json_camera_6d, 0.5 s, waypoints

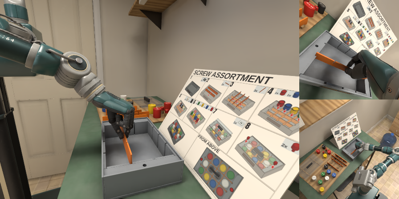R -78 104 427, 8 98 18, 98 -11 15, 0, tips 16 41 124, 17 54 125, 6 45 62, -10 43 56, -22 42 51. Base. Camera 1162, 3 -97 -25
{"arm": {"position": [-0.078, 0.104, 0.427], "rotation": [-0.171, -0.166, 0.971, 0.982, -0.109, 0.155], "gripper": 0.000, "thumb": [0.016, 0.041, 0.124], "index": [0.017, 0.054, 0.125], "middle": [0.006, 0.045, 0.062], "ring": [-0.010, 0.043, 0.056], "little": [-0.022, 0.042, 0.051]}, "base": [0.000, 0.000, 0.000]}

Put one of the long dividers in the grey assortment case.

{"arm": {"position": [-0.079, 0.127, 0.432], "rotation": [-0.162, -0.198, 0.967, 0.984, -0.107, 0.143], "gripper": 0.000, "thumb": [0.018, 0.050, 0.121], "index": [0.018, 0.046, 0.122], "middle": [0.006, 0.045, 0.062], "ring": [-0.011, 0.042, 0.056], "little": [-0.022, 0.042, 0.051]}, "base": [0.000, 0.000, 0.000]}
